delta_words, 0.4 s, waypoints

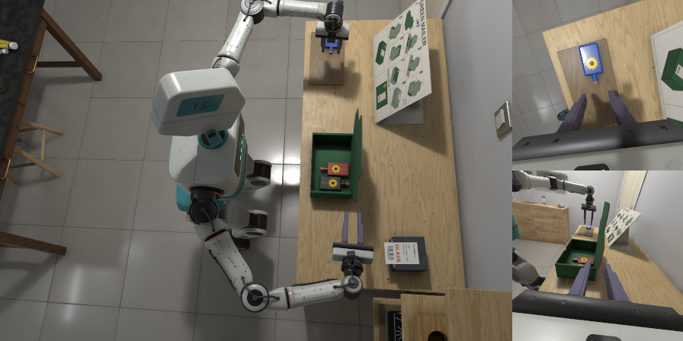R 174 1436 297, 12 34 93, 99 0 -12, 33. L 145 1521 1035, 2 100 8, 98 0 -19, 53. Base. Camera 1606, -11 94 31, 99 11 0

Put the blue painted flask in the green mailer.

R right 0 L right 4 away 23 tipaway 1 ccw 4 open 3 B500500500
